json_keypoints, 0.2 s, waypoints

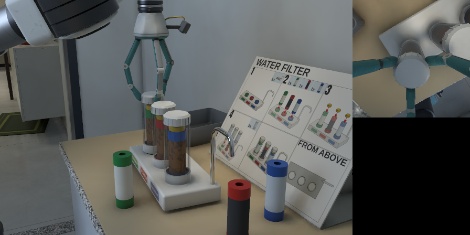R 492 -190 186, -1 0 -100, -86 -51 1, 49, tips 0 -30 198, 26 16 199, -28 15 199. Base. Camera 235 -1075 409, 32 90 -29, 94 -34 -1
{"arm": {"points": [492.5, -189.5, 306.0, 521.4, -172.2, 185.8, 462.4, -207.3, 186.2], "thumb": [0.0, -30.3, 198.4], "index": [26.4, 15.6, 198.9], "middle": [-27.5, 14.8, 198.9]}, "base": [0.0, 0.0, 0.000]}

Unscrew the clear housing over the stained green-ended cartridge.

{"arm": {"points": [492.1, -189.4, 306.5, 512.7, -172.8, 186.3, 470.2, -206.2, 186.6], "thumb": [0.0, -14.1, 194.5], "index": [4.4, 4.1, 192.0], "middle": [-2.8, 3.4, 191.9]}, "base": [0.0, 0.1, 0.000]}
